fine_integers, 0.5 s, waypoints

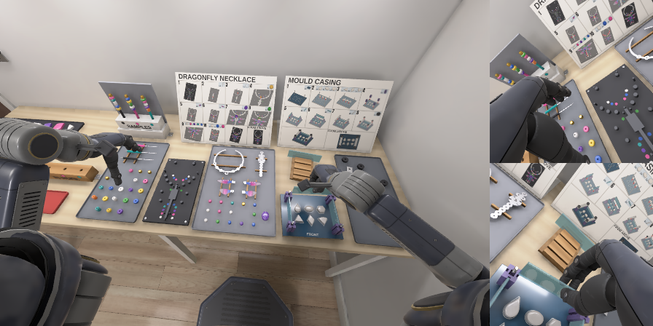R 444 -195 113, 5 0 -100, 100 2 5, 0, tips 15 40 124, 24 54 125, 6 54 125, -10 43 56, -22 41 51. L 403 368 230, 0 0 -100, -100 0 0, 96, tips 15 12 123, 21 -106 124, 4 -106 125, -13 -107 122, -28 -104 102. Base. Camera 107 7 663, 60 5 -80, 9 -100 0
44365,-19532,11254,21737,22161,491,0,1511,3954,12396,2418,5395,12542,649,5444,12507,-989,4283,5589,-2167,4145,5094,40338,36848,22992,22200,-22200,-21,9600,1506,1198,12309,2110,-10566,12424,401,-10619,12530,-1254,-10691,12154,-2814,-10436,10222,0,0,0

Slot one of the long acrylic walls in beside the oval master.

44375,-19391,10110,21605,21998,135,59,1609,4996,12072,2279,4936,12343,600,4974,12292,-1001,4309,5568,-2090,4066,5183,40378,36849,22972,22193,-22195,-25,9600,1505,1198,12309,2110,-10566,12424,401,-10619,12530,-1254,-10691,12154,-2814,-10436,10222,2,1,4
